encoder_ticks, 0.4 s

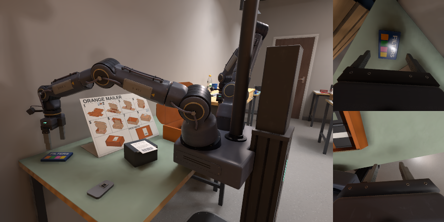R joints 7 -6 -39 135 -29 38 -24, 202 -391 148, 0 0 -100, -1 -100 0, 58. L joints 26 63 -1 36 -18 73 21, 611 488 83, 0 0 -100, 67 -74 0, 100. Torso joints 509. Base. Camera -259 744 415, 62 -75 -23, -76 -65 2
2126,1980,1608,3589,1718,2482,1773,58,2339,2767,2041,2453,1839,2876,2283,100,509,0,0,2048

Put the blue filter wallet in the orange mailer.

2126,1980,1608,3589,1718,2482,1773,58,2357,2830,2037,2443,1840,2820,2275,100,509,0,0,2048
